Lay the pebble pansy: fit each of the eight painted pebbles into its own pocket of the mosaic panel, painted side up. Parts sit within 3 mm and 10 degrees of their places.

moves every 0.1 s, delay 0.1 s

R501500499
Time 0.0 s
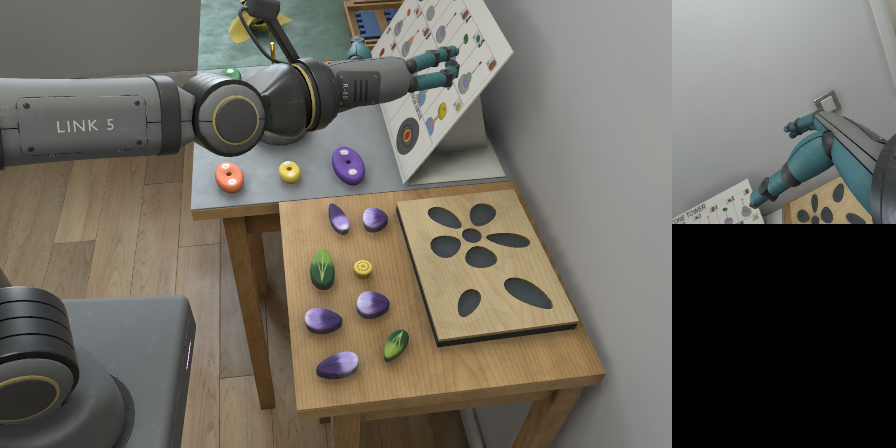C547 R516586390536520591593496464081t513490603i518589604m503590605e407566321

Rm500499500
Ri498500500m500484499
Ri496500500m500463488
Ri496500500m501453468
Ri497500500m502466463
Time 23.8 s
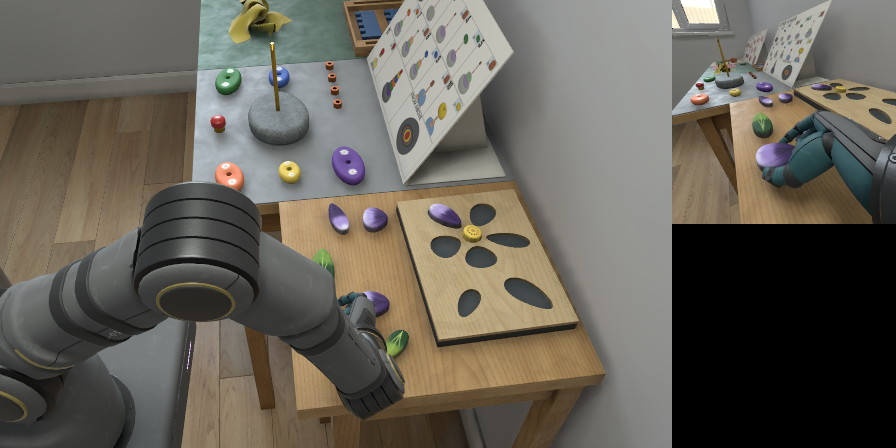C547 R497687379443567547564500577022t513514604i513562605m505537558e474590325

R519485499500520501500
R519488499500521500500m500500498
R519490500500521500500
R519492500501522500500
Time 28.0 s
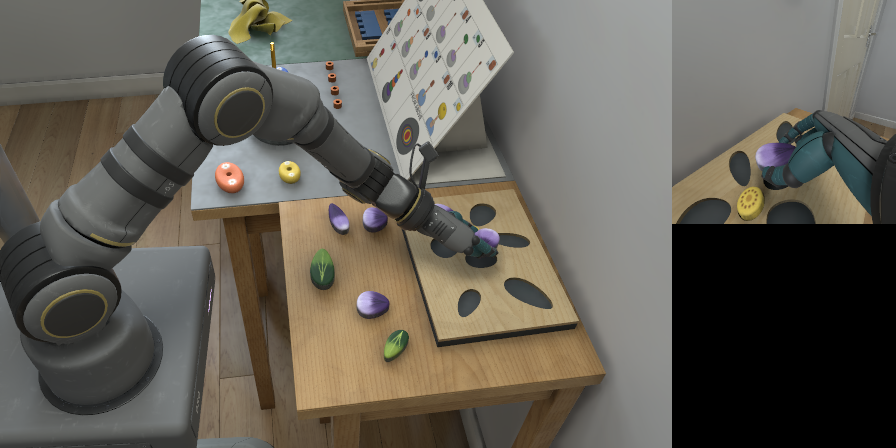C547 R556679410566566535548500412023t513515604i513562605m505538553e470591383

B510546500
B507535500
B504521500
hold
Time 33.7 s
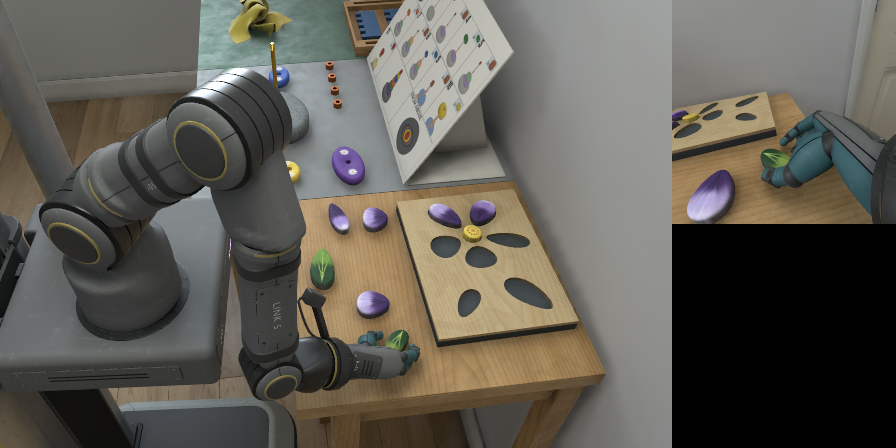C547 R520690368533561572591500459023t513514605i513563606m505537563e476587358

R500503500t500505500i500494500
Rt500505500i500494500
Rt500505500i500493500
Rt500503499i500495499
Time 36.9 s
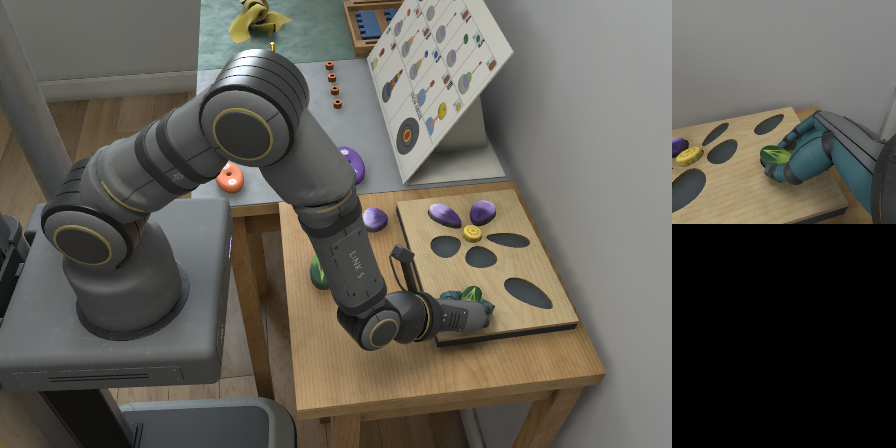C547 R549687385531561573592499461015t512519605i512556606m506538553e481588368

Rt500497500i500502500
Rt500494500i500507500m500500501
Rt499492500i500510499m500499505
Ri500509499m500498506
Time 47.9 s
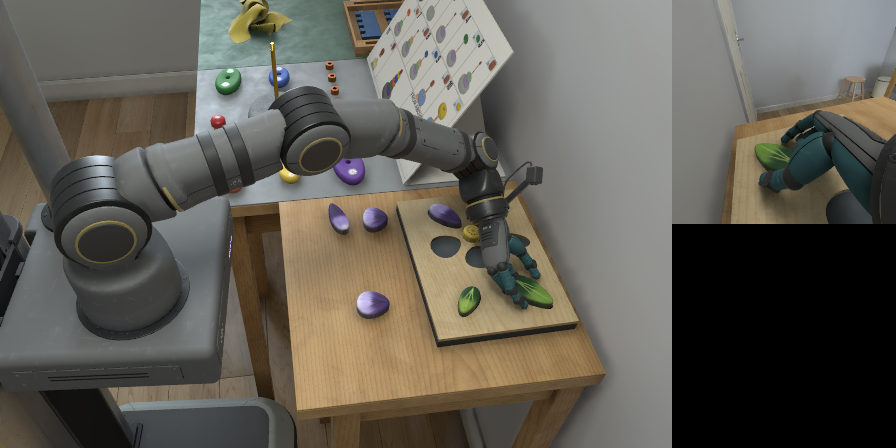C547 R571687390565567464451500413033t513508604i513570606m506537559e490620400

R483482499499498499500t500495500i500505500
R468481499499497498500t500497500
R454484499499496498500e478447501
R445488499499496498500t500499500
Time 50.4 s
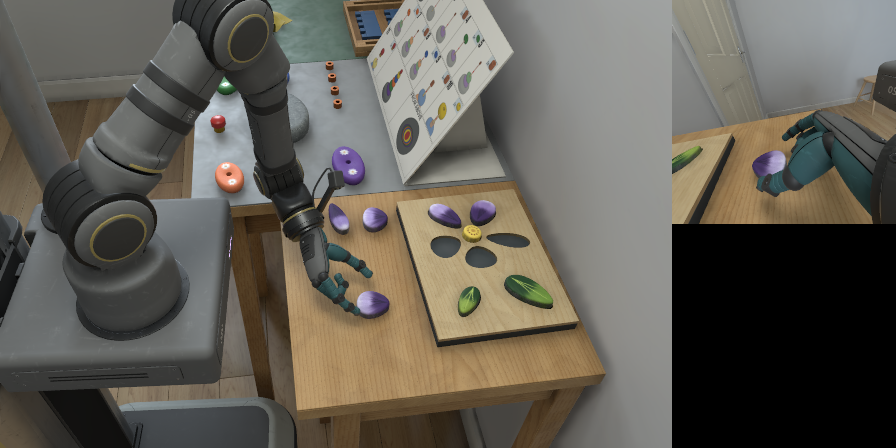C547 R508687388578557476471499404040t513503604i513574606m506537563e469587406

R506511497t500505500i500497500
R504510498
R502506499t500504500i500497500
Rt500504500i500497500
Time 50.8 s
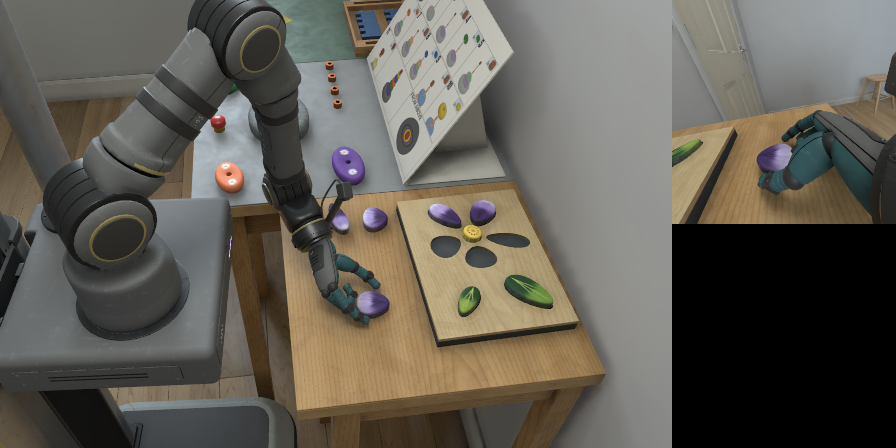C547 R511691387579557477472500404035t513507604i513572606m506537563e472591407

Ri500496500
Rt500504500
Rt500504500i500496500
Rt500504500i500495500
Rt500499500i500495500
Rt500502500i500497500
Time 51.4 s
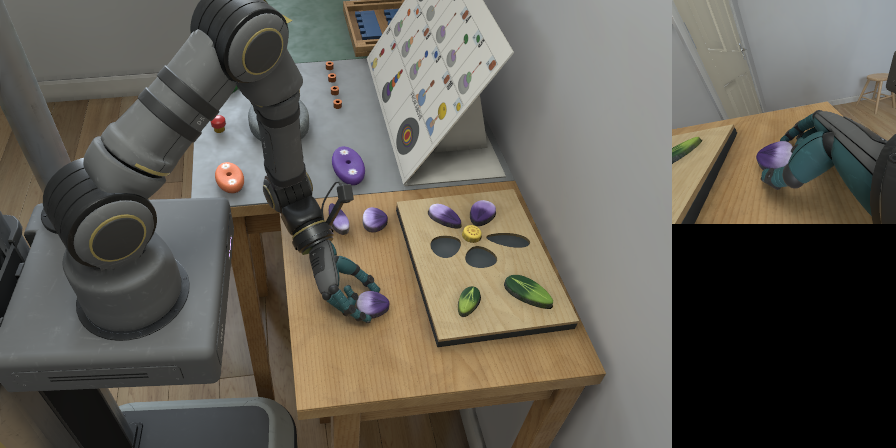C547 R511692387579557477472500404027t513512605i513567606m506537563e472591408

Rt501508499i501493499m500500498
R501495500t501514498i501489498m500500497
R503488502500499500500
R509479507500496500500t501514498i501487498m500500497
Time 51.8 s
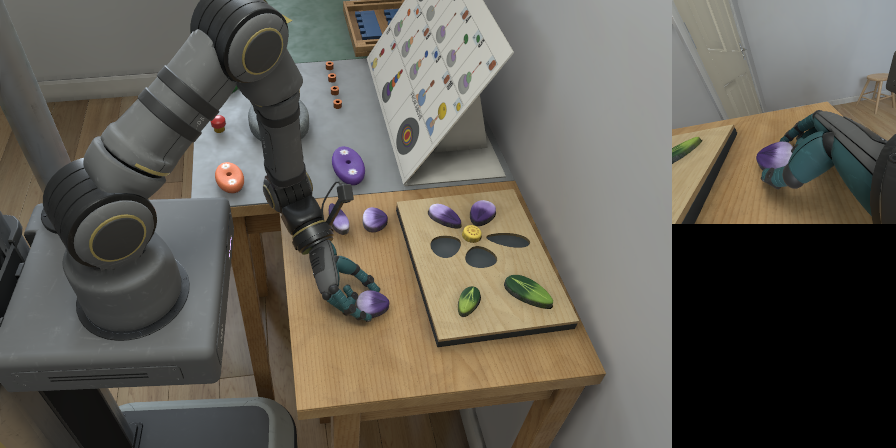C547 R511691387579557477472500404025t513513604i513565606m506537561e472591407

R519474514500491500500
R529474522500487500500m500500497
R536479528500483500500
R541485532500481500500
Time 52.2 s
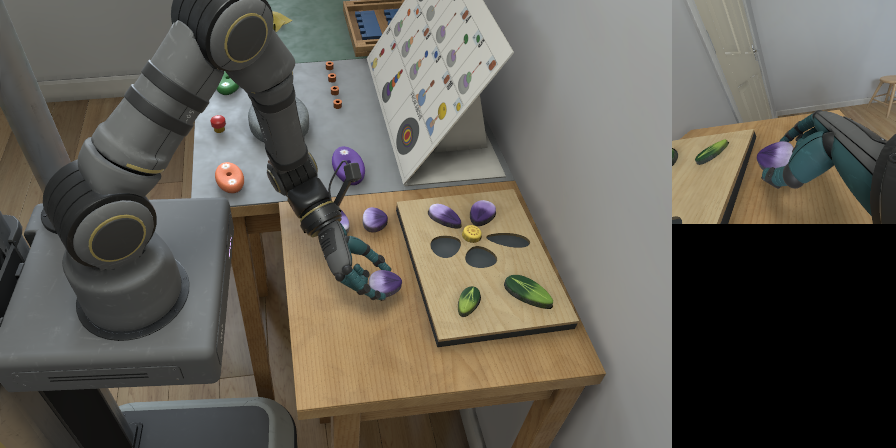C547 R518683392580557484481500402025t513513604i513564606m506537558e468585404

R543491533501480500500m500500498
R541497532501481500500
R537502529500482500500
R529507523500486500500m500500498
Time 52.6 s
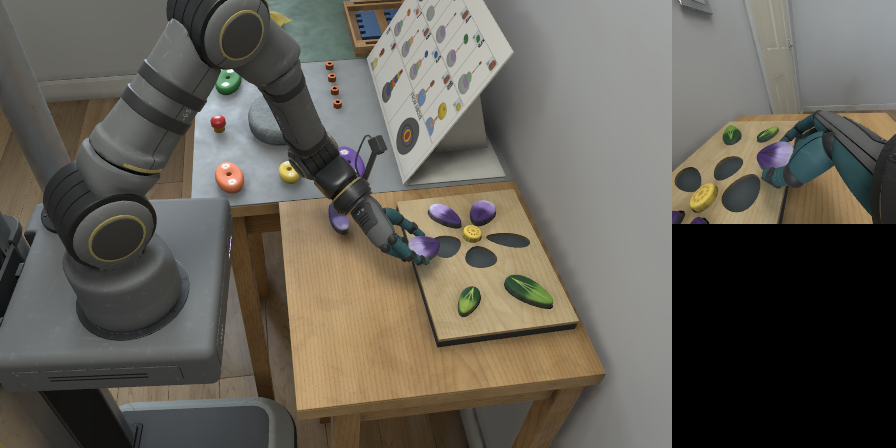C547 R533679405582558504505500400025t513513604i513564606m506537555e468585403

R521510516500490500500
R512509508501494500500
R505505503
hold
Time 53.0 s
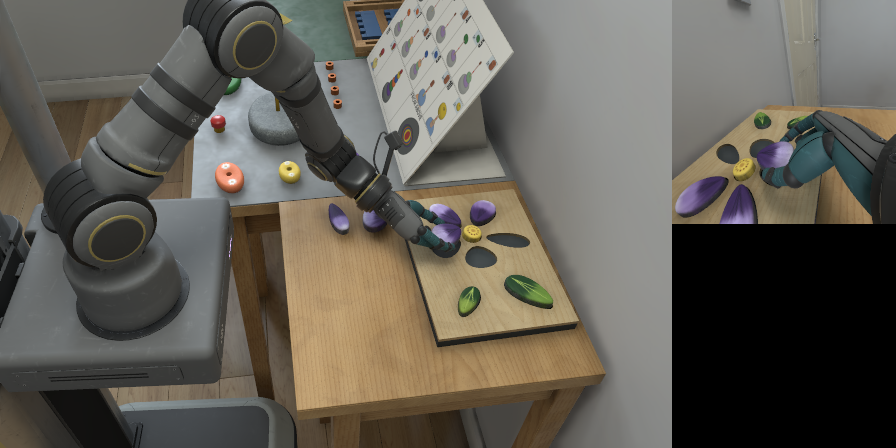C547 R542682413580558516519500402025t513513604i513564606m506537553e471588405

R500500499
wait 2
R500500499
R500501499
R500504499500499499500
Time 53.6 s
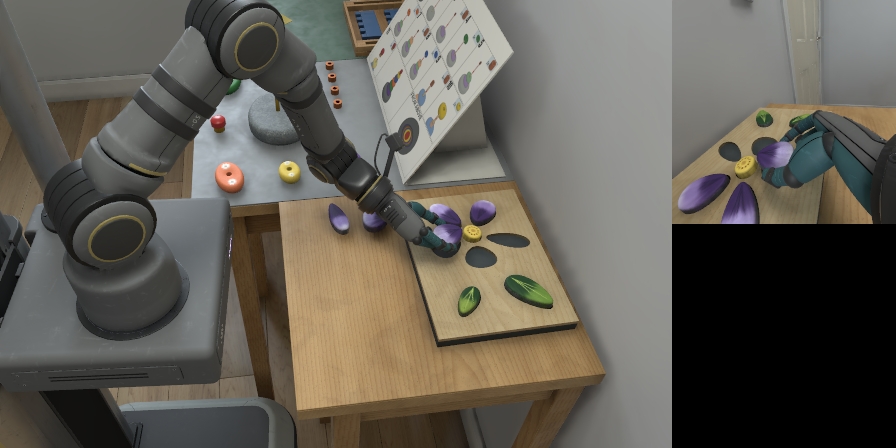C547 R542683413580558517520500402025t513513604i513564606m506537553e471589405

R501506499
R501507499
R500507499
R500506499
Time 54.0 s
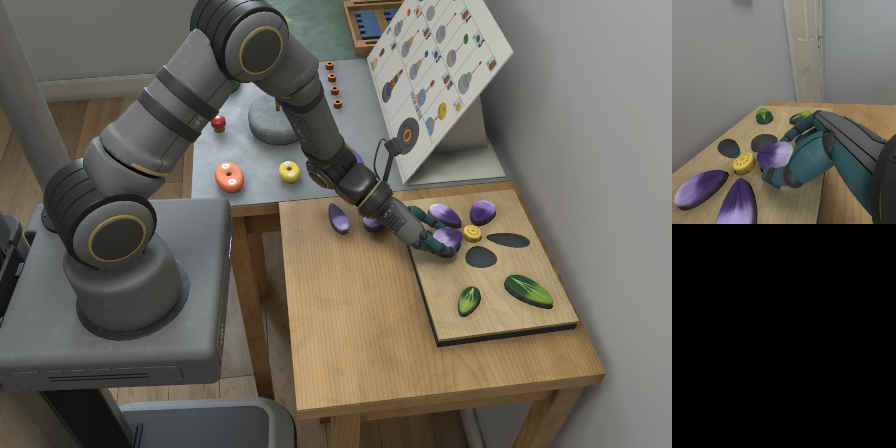C547 R542685413580557517521500402025t513513604i513564606m506537553e472590406

R500505499t500507499i500494499
R500503499t501500500i500499500
R500502499t500499500i500501500
Rt500498500i500501500
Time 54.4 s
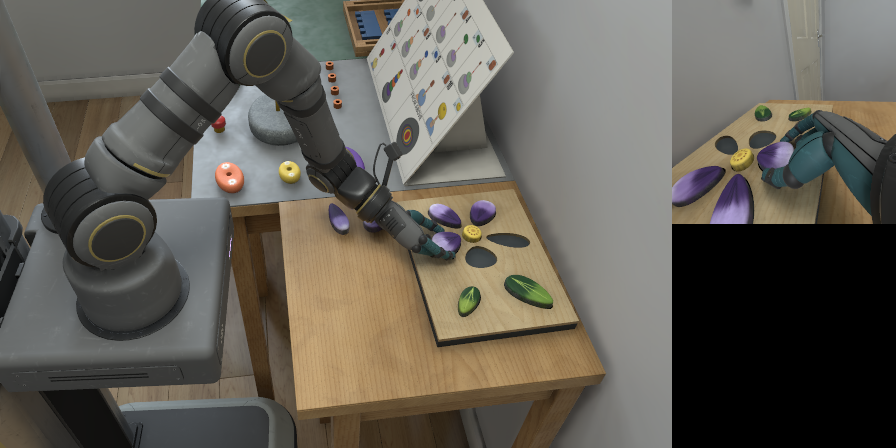C547 R542687413580557517521500402026t513512604i512566606m506537553e473592407

Rt500498500i501502500
Rt499497500i500503500
Rt499493500i500506500m500500503
Rt500493500m500500505
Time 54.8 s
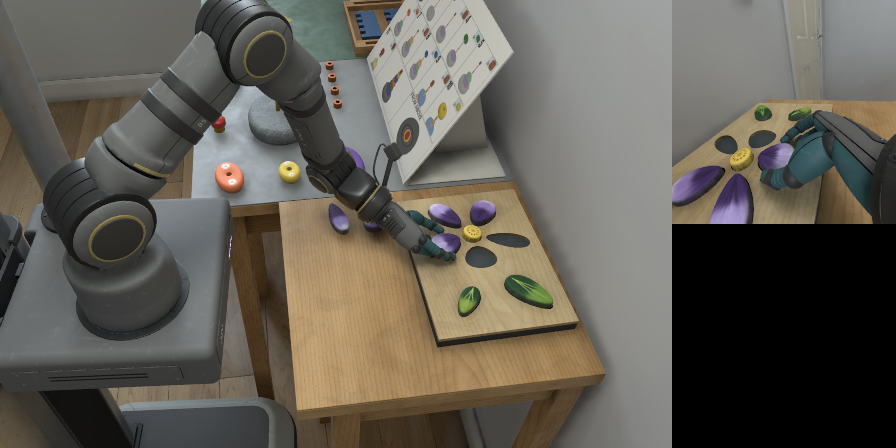C547 R542687413580557517521500402030t513510604i513568606m506537553e473592407

Rt500493500m500499506
R500498500m500500505
R498492501t499499500m500500504
R494485502
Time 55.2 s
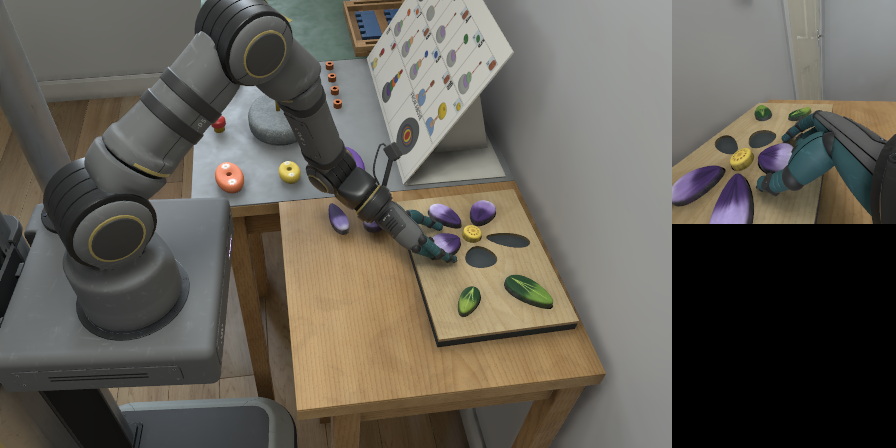C547 R542687413580557517521500402039t513503605i513572606m506536560e473592407

R483480507i500501500
R471480512t500499500i500503500
R460485518500499500500i500504500
R453492520
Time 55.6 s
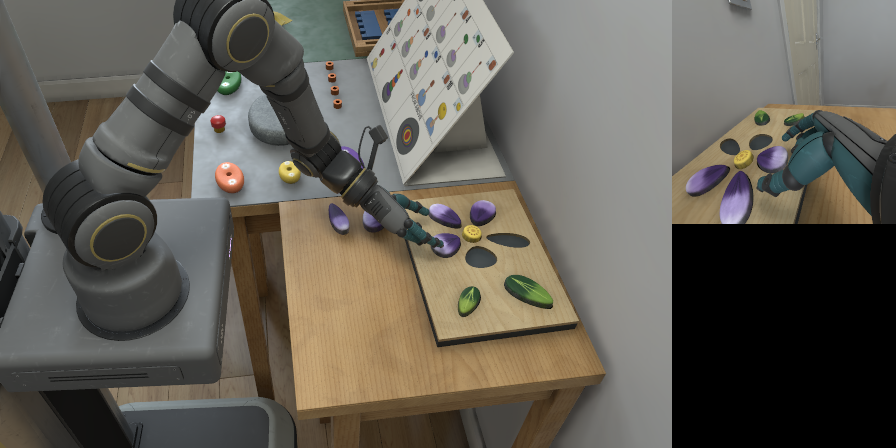C547 R534680417580557518522500402040t512503605i513574606m506536562e469587406

R451499522
R451503521
R456506520500499500500
R462508516
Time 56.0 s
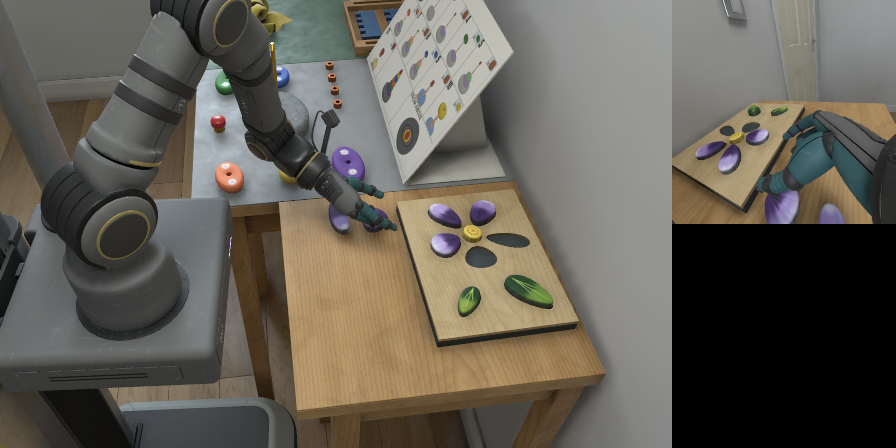C547 R516679425580557518522500403041t512503605i513577606m506536562e462584409

R473510512
R482510508500500501500
R491507504
hold
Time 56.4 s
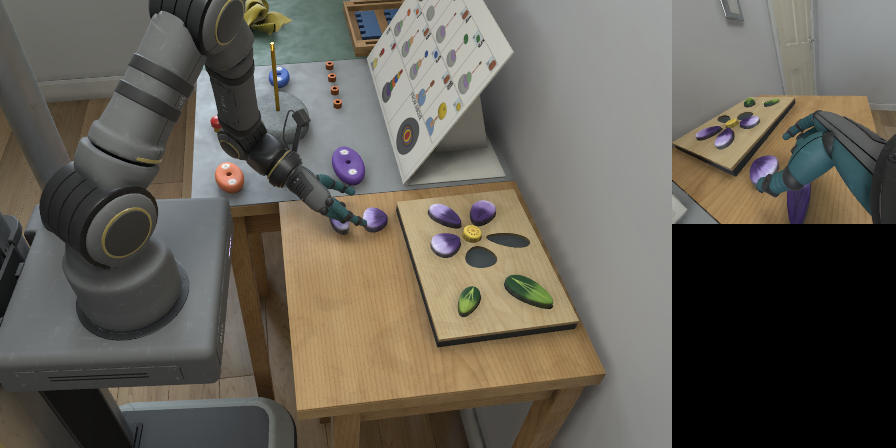C547 R506683429580557519523500403041t512503605i513577606m506536562e460587414

hold
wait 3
R501499498
hold
hold
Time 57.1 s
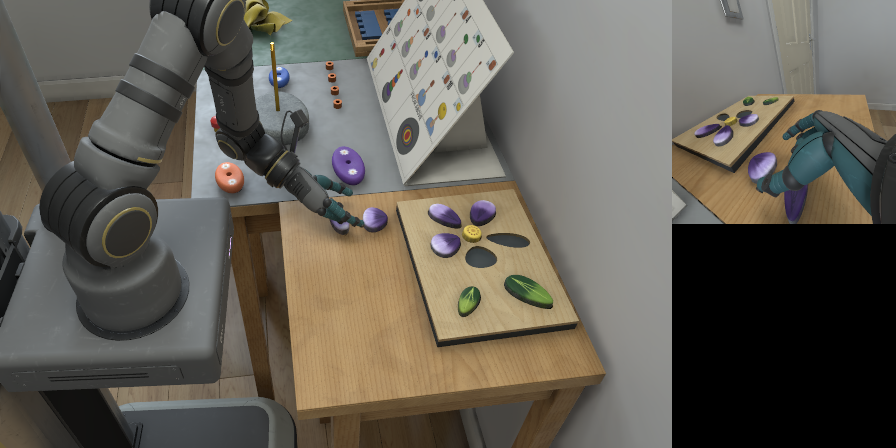C547 R506683429580558519523500403041t512503605i513577606m506536562e460587415

hold
R508503501500499500500
R514507502
R518510503500498500500
R517511502
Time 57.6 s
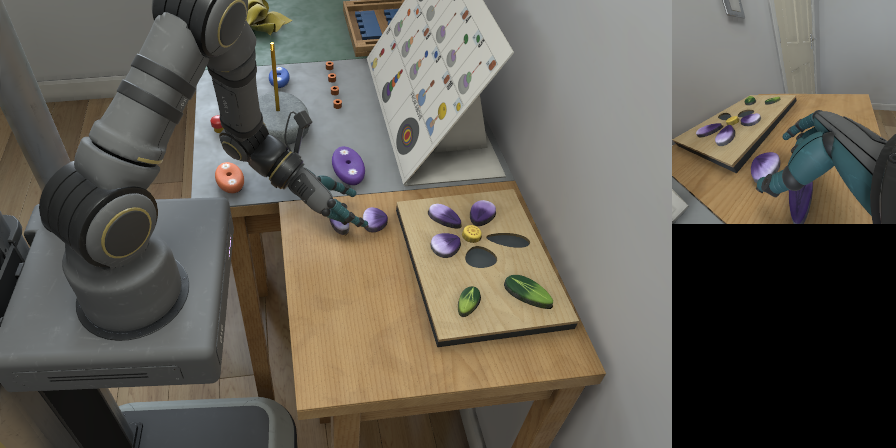C547 R507684430580557519524500403041t512503605i513577606m506536562e461588415

R513512502500498500500
R510512501t500502500i500498500
R506512500t500504500i500496500
R504510500t500504500
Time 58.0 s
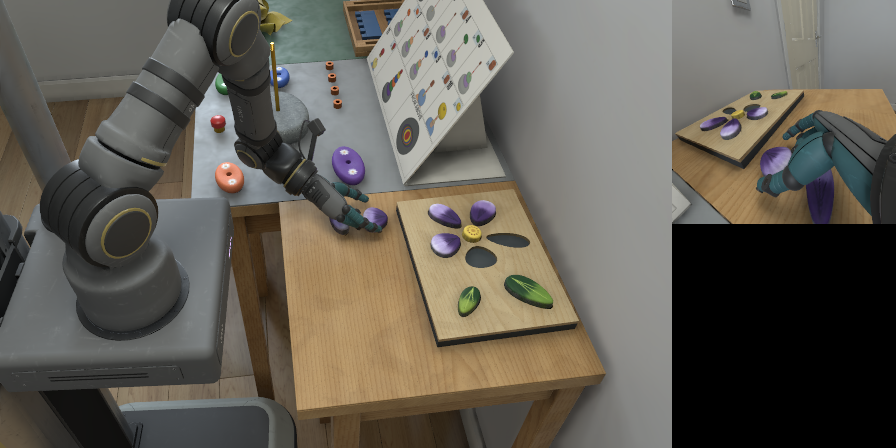C547 R513689431579558521526499403041t512503605i513576606m506536562e464592417

Rt500504500i500496500
Rt500503500i500496500
R500500499t500503500i500496500
Rt500503500i500496500
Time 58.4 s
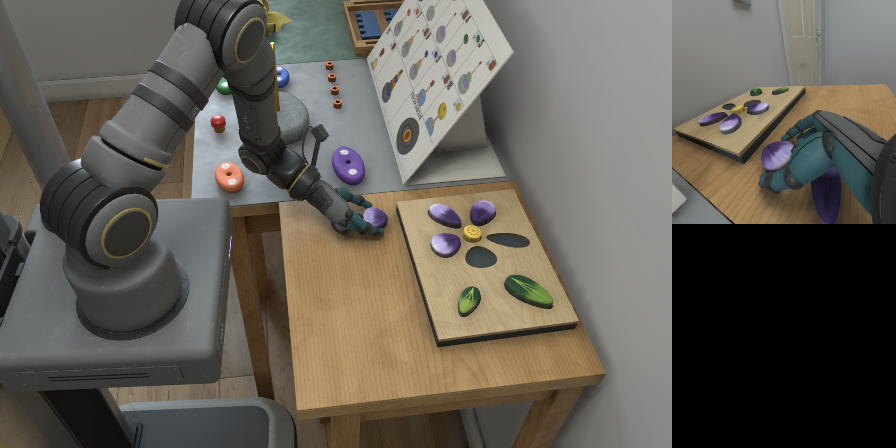C547 R514692431579557521526500403034t512508605i513571606m506536562e465594418

Rt500504500i500496500
Rt501504500i500495500
Rt501500500i500499500
Rt501505500i501495500
Rt501510499i501490499m500500497
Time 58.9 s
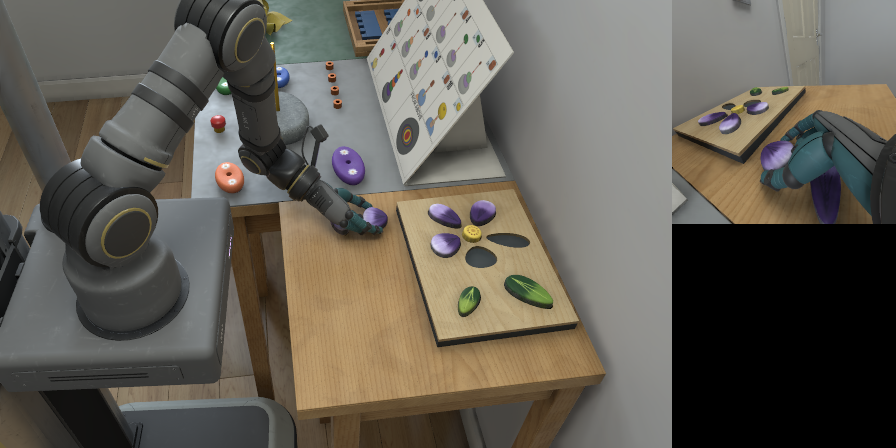C547 R514692431579558521526500403029t513510605i513567606m506536562e465595418

R502495498500498500500t500513498i501488498
R504488497500496500500
R508482494501492500500t501514498i501487498m500500497
R513481490501487500500
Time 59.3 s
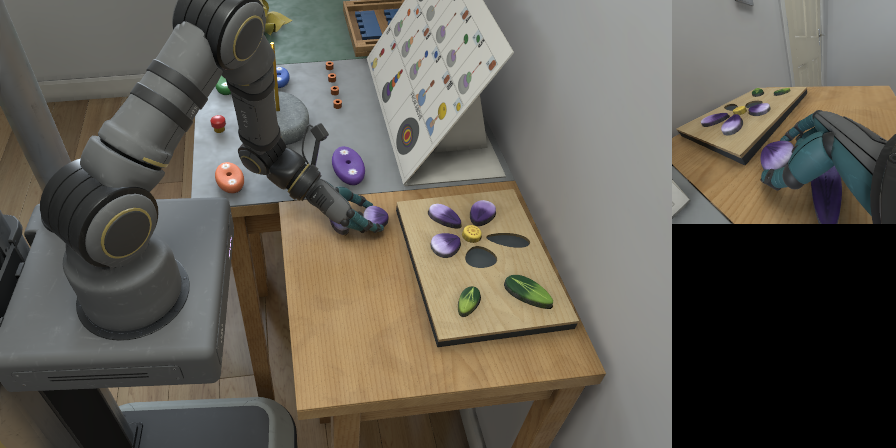C547 R515690431578558523529500404027t512511604i513566605m506536559e465593417

R516483488500482500500m500500497
R518486487500480500500
R519488486500479500500m500500497
R520490486500479500500
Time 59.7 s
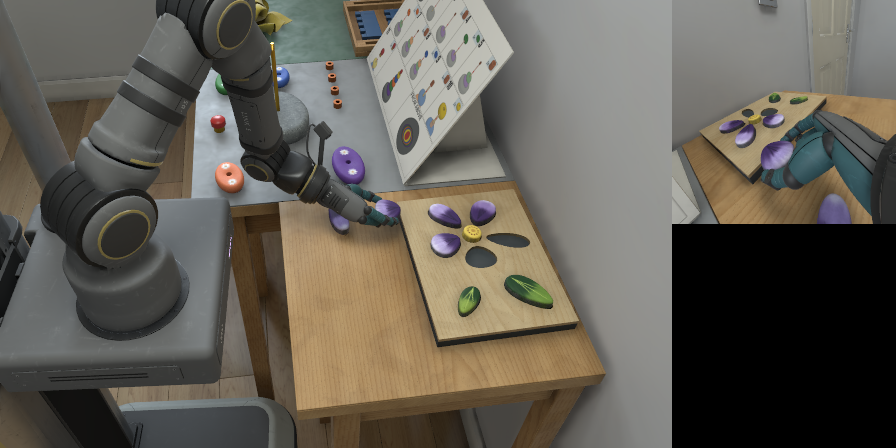C547 R520684428572557539548500412027t512511604i513566605m506537556e463585410

R519492486500479500500
R519493487500479500500
R520495487500478500500m500501499
R520495487500478500500
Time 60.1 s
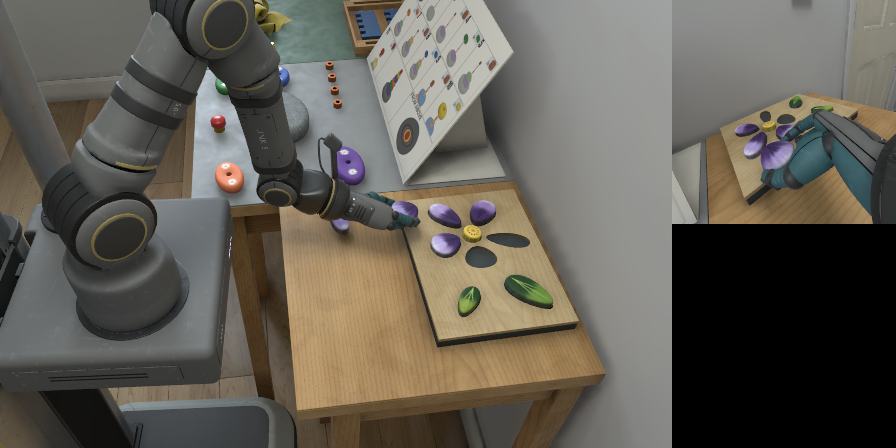C547 R526681424561558555567500426027t512511604i513566605m506537554e464581402

R520496487501478500500
R520496487501479500500
R521496487501478500500
R521497487500478500500e514505480
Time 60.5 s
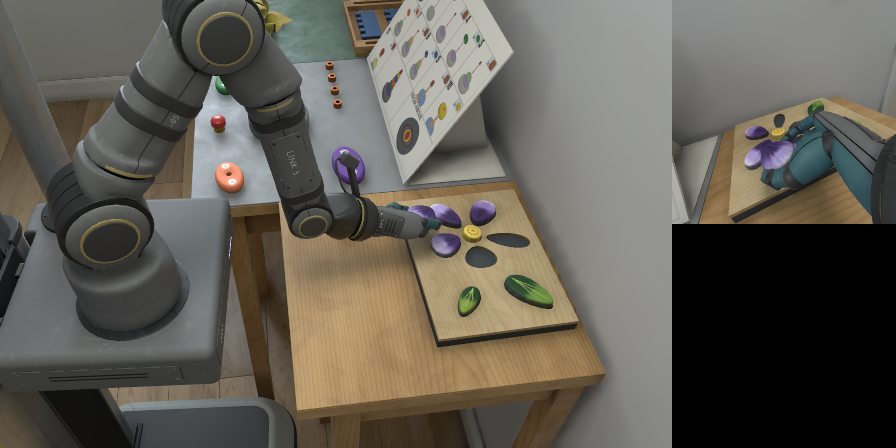C547 R534679420541557571587500450028t512511604i513566605m506538553e469580393

R521498488500478500500
R521498489500479500500
R521499488500479500500
R521499488501478500500
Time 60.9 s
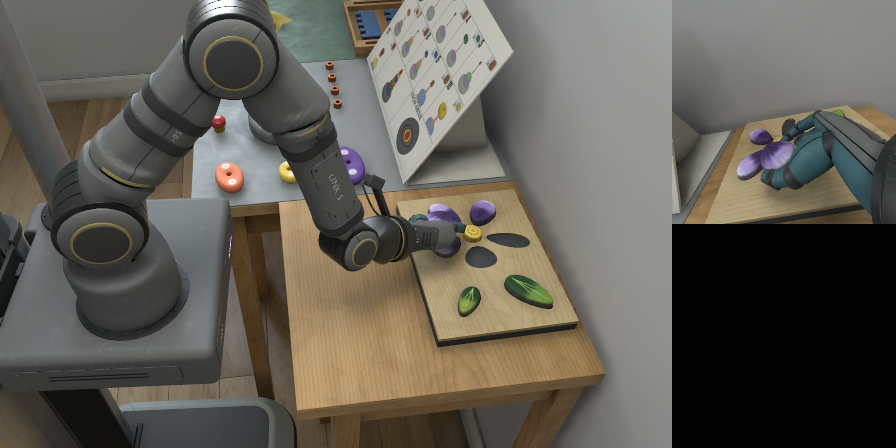C547 R541679416520558579597500476028t512511604i513566605m506538553e474582385

R520500489501478500500
R520500489500478500500
R520501489500479500500
R520502489500479500500
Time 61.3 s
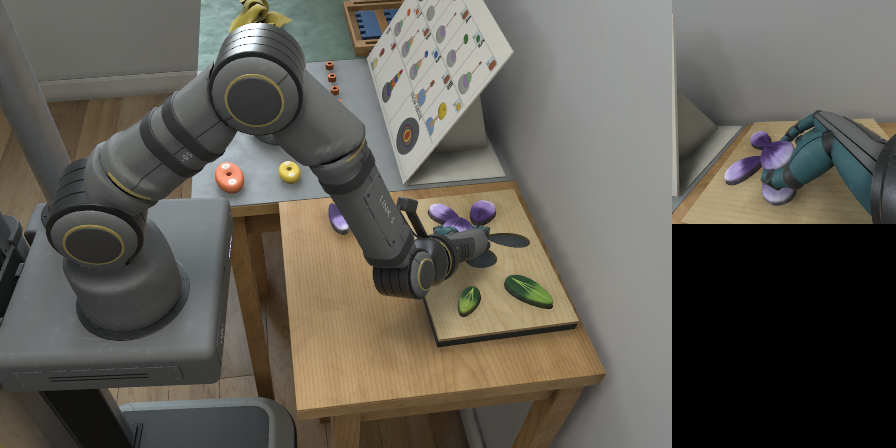C547 R548679412497557582600500504028t512511604i513566605m506538553e481589379

R519504490500480500500
R518505491500481500500
R515506493500484500500
R511507495500488499500
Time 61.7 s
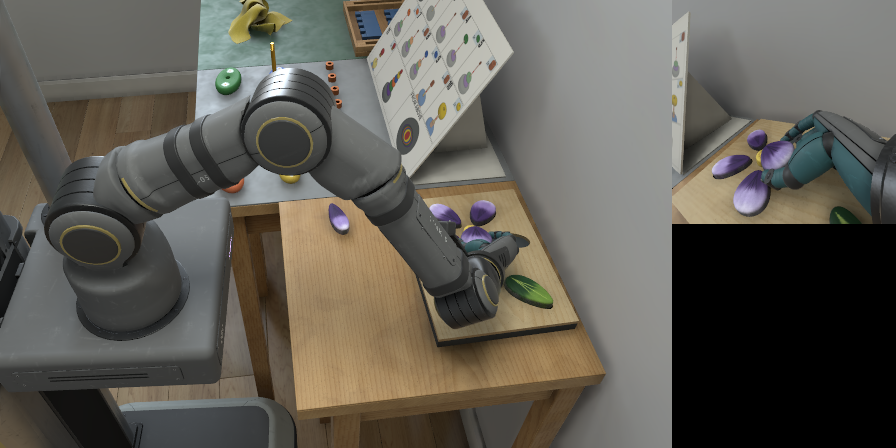C547 R554680408475557578595500530028t512511604i513566605m506538553e488600376

R506506497500493499500
hold
R501500499
hold
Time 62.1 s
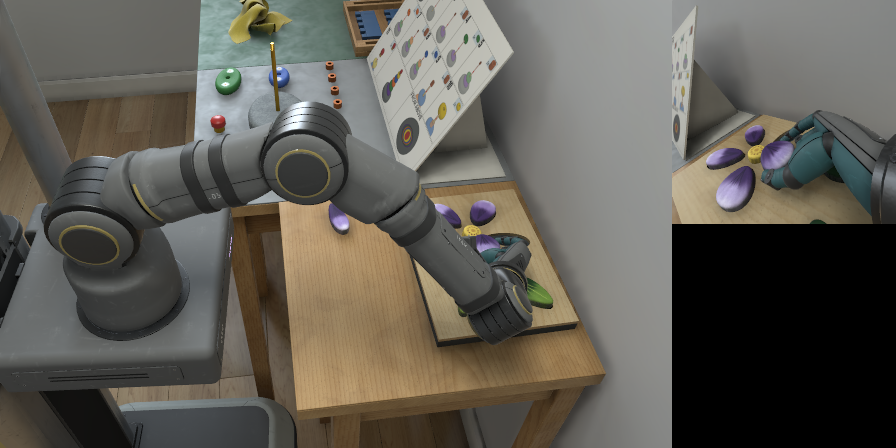C547 R557682407466557575591500541028t512511604i513566605m506538553e492607374

hold
hold
hold
R499499500
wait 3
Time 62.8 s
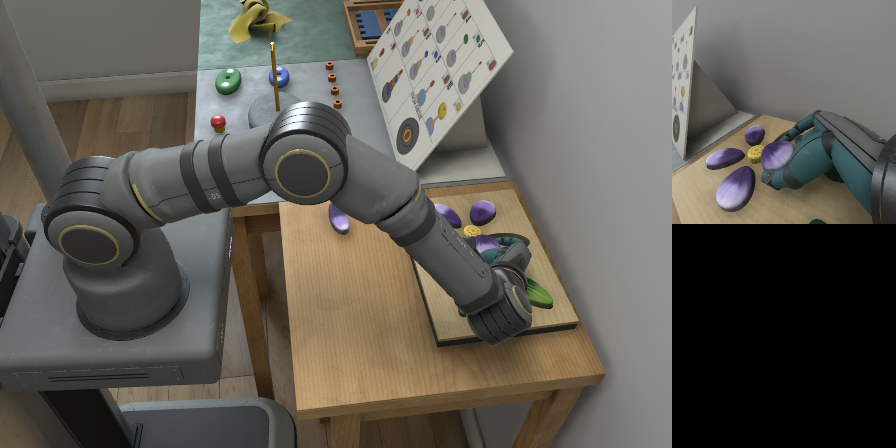C547 R557682407467557575591500541028t512511604i513566605m506538553e492607374

R499502500500499500500
R499505500
R499508500500499501500
R500508499
R500506499
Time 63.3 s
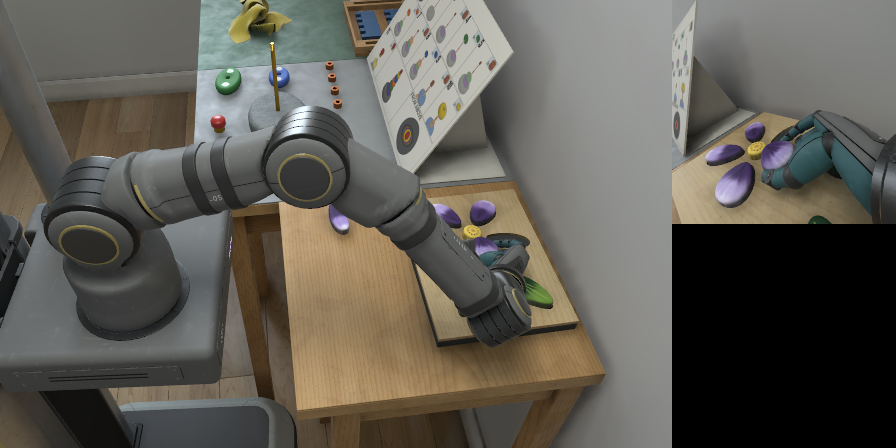C547 R556684407466557574591500542028t512511604i513566605m506538553e492608374

R500505499t500510499i501490499
R500504500t500503500i500497500
R500503500t500499500i500501500
Rt500499500i500501500
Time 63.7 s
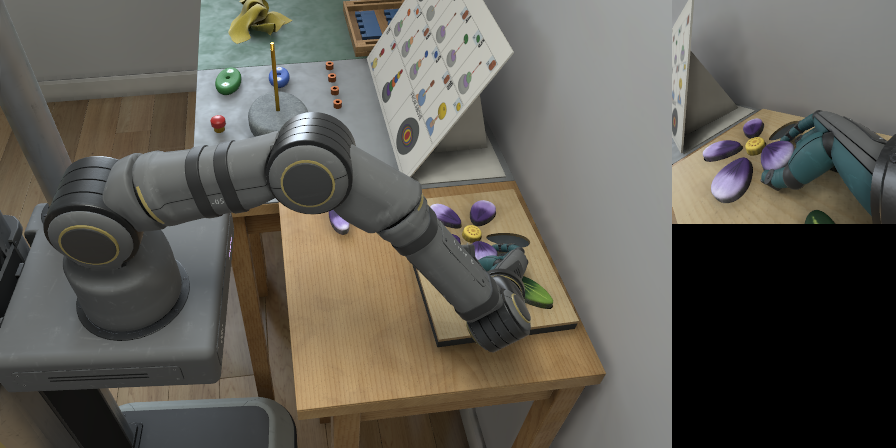C547 R557687407465557574591501542029t512511604i513567605m506538553e493610374

Rt500498500i500502500
Rt500498500i500502500
Rt500494500i500505500m500500501
Rt500493500i500505500m500499505
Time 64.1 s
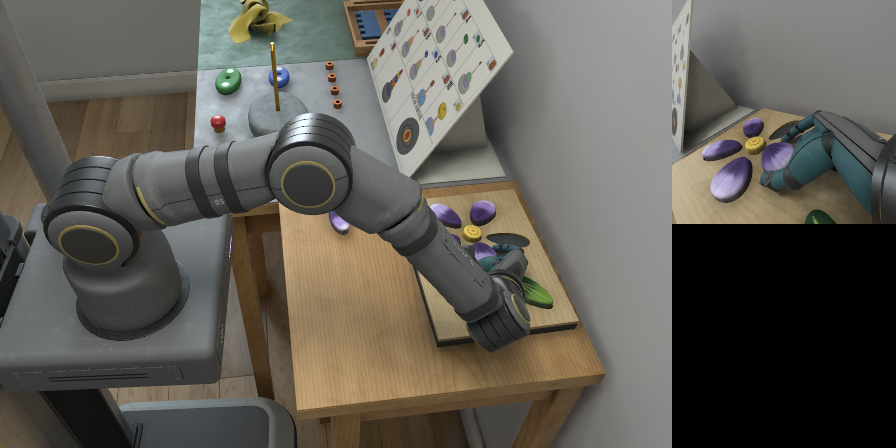C547 R557687407465557574591501542032t512508604i513569605m506538553e493611374

Rt500496500i500504500m500500505
Rm500500505
R499495500t500501500m500500505
R496488501499500499500
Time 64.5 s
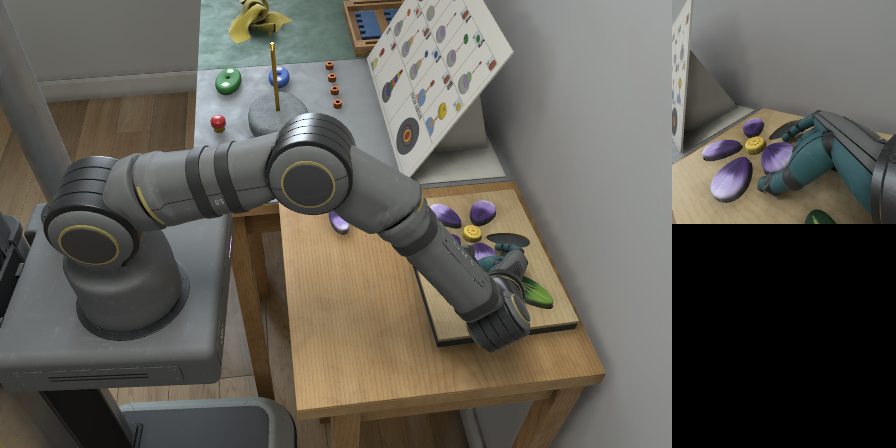C547 R556687407465557574591501542039t512503604i512574606m506537559e493611374

R489482504498500498500
R479481508495500497500
R474487509494500497500
R476495508495499498500
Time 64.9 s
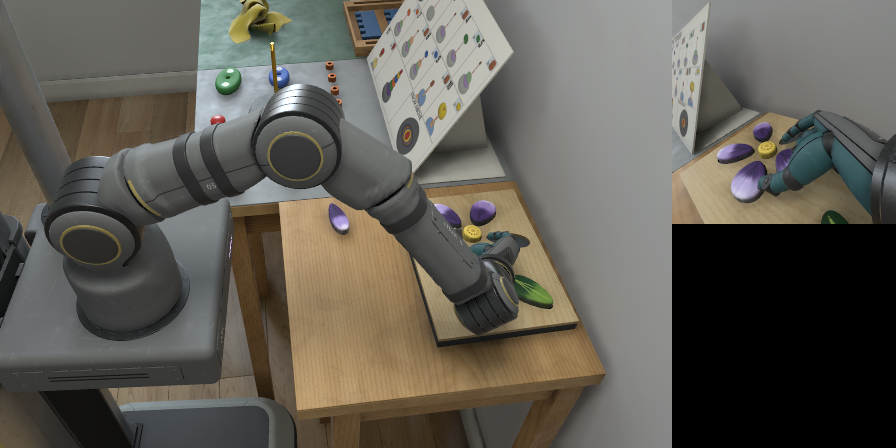C547 R551681409467561572591500541038t512504604i513574605m506537562e490603376

R485504504497499499500
R493510502
R498511500
R501508498
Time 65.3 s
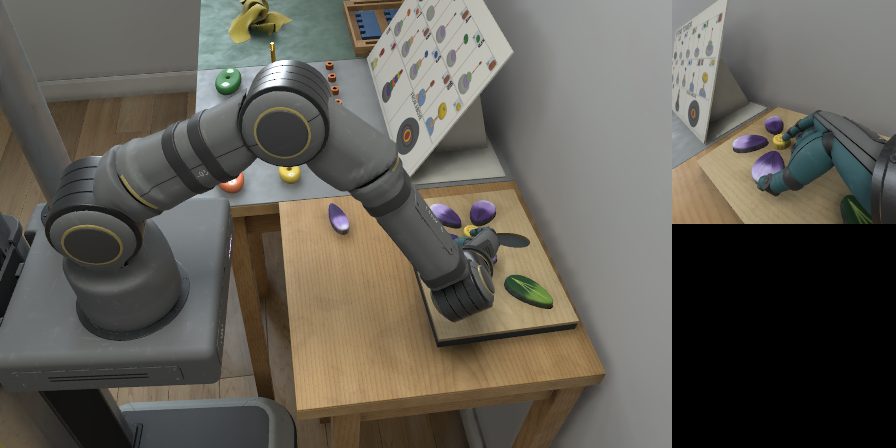C547 R546682410468564570591500542038t512504604i513574605m506537562e487597378

R502505496
R502502495
R502500495
R503499495
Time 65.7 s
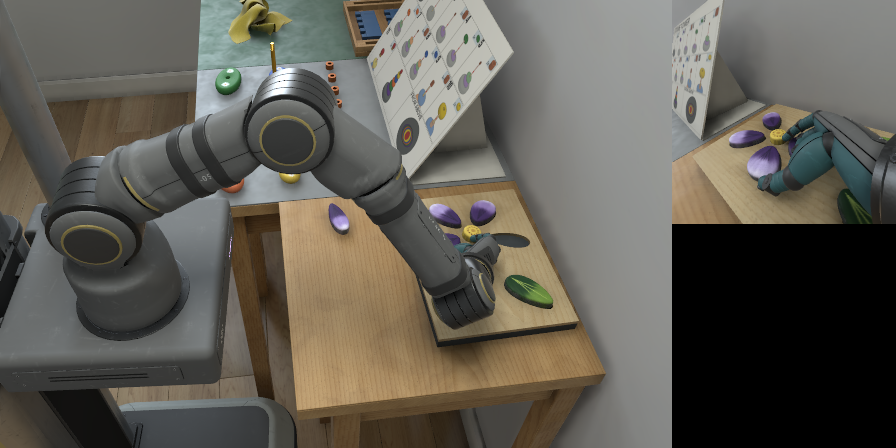C547 R547685409468564570591500542038t512504604i513574605m506537562e488599377

R503499495
R502497495
R502497495
R503499493
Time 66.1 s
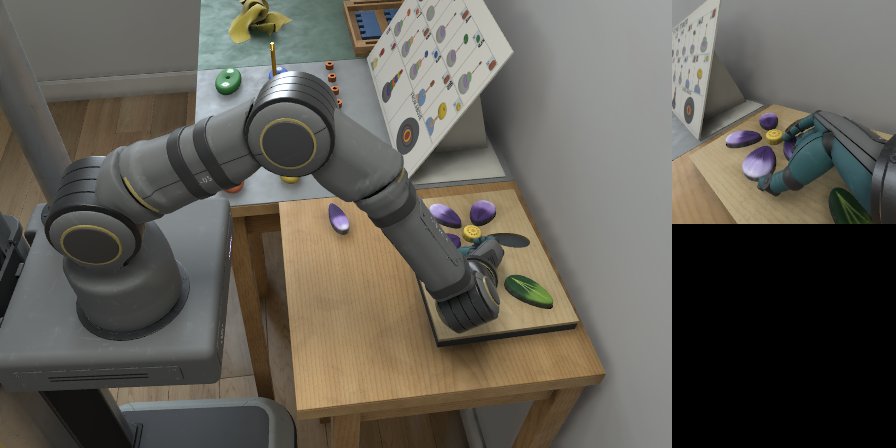C547 R548684407468564570591500542038t512504604i513574605m506537562e488599377

R504500492
R504496492
R505489490
R507484485
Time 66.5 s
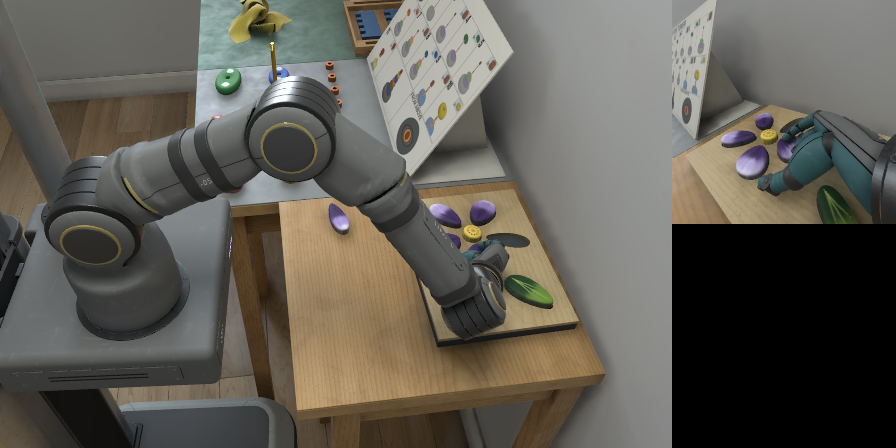C547 R549683405468564570591500542038t512504604i513574605m506537562e489600376

R507485484
hold
hold
hold
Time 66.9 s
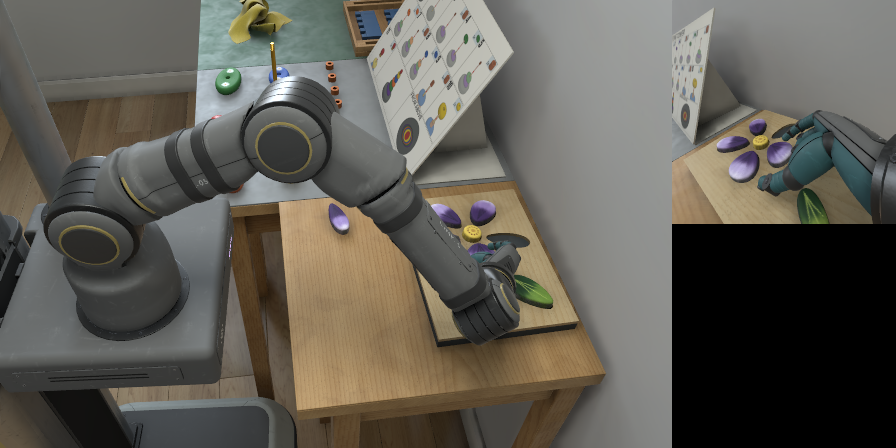C547 R551679400468564570591500542038t512504604i513574605m506537562e488599374

R494497503497500499500t500502500i500498500
R487494507494501497500t500504500i500496500
R477493513490501495500i500496500
R469495517486502494500t500504500i500496500
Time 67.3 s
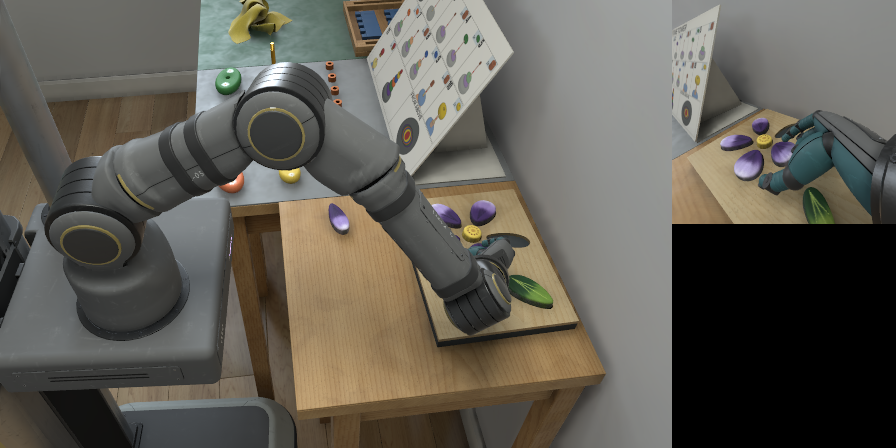C547 R548678402470568567591500541035t512507604i513571605m506537562e486596375

R463496521483503493500t500504500i500496500
R460497522482503492500t501500500i500499500
R459499523481503492500t501505500i501495500
R458501523481504493500t500501500i500499500
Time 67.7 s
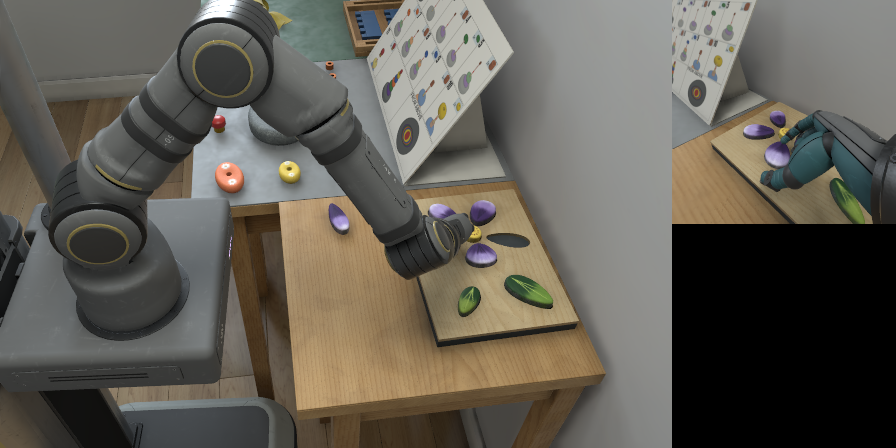C547 R535677409480583551593499538030t513510604i513568606m506537562e474581382

R459501523481505494500t500503500i500496500
R460501522482505494500t499500500i500501500
R464502520483505495500t500499500
R468503517485505496500t500499500
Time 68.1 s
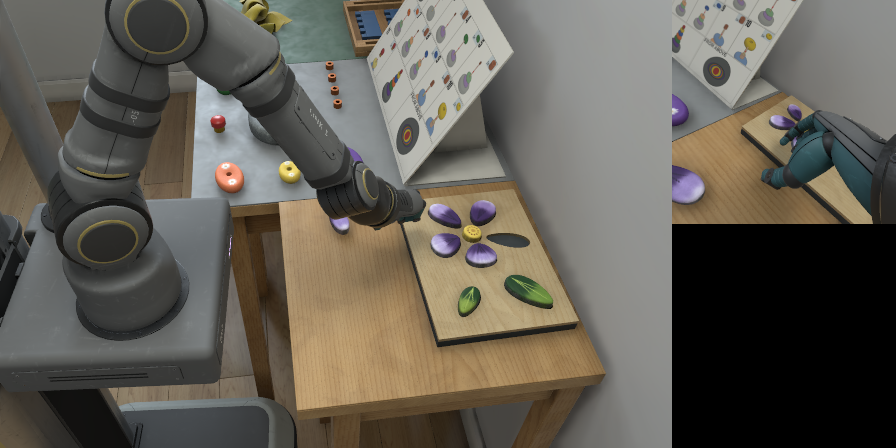C547 R520678417491595531595499532026t512512605i513565606m506537562e458571385

R473504515487504497500
R477504512489504498500
R479504511490504498500
R480504511491504498500
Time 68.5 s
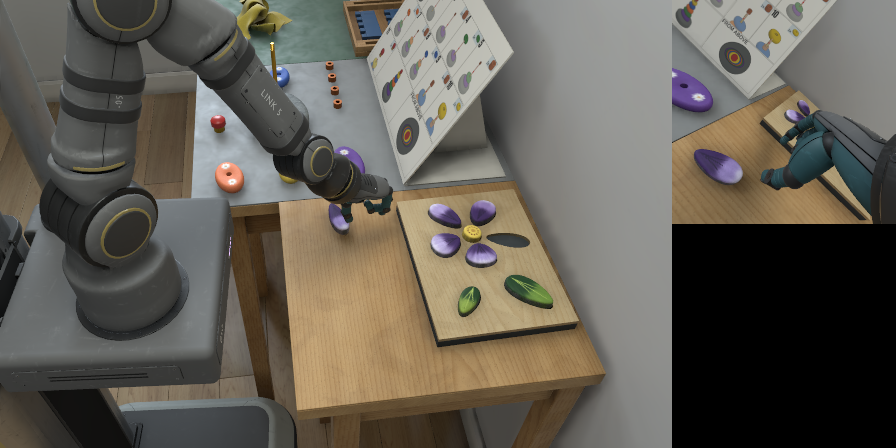C547 R510680422496599515597500526028t512511605i513566606m506537562e448569390

R482503511491504498500
R484504511492503498500
R486504509493503498500
R489505507494502498500
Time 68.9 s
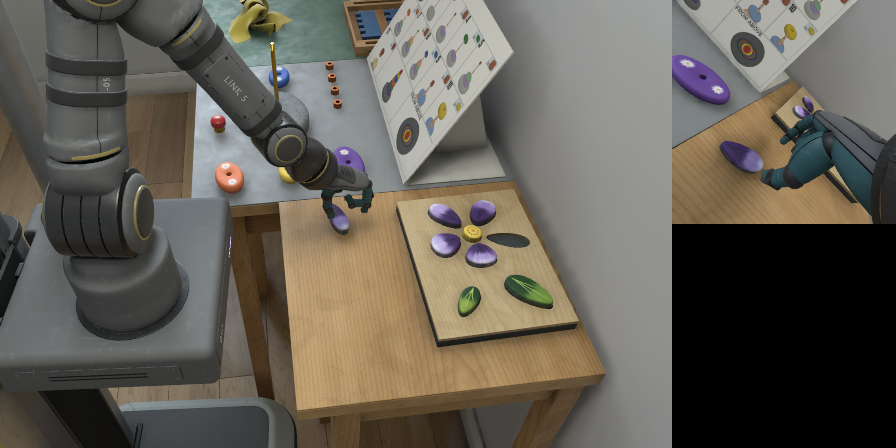C547 R503681426499600504598501522028t512511605i513566606m506537562e438570400

R494503504
R498501502
hold
hold
